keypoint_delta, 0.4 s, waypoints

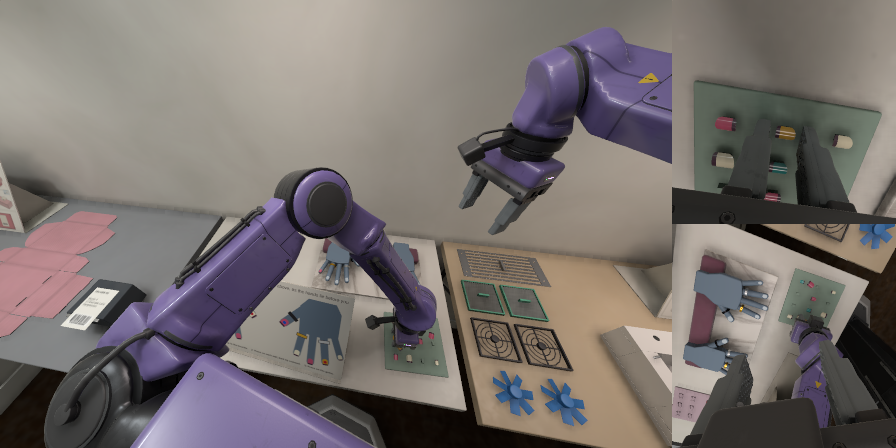R 266 282 293, 0 100 -1, 37 0 -93, 60. L 173 681 202, 0 100 0, 13 0 99, 25. Base. Camera 705, 0 73 69, 100 0 0

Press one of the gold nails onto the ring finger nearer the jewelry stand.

R500500500 L501500500496500485500500515 B500500500
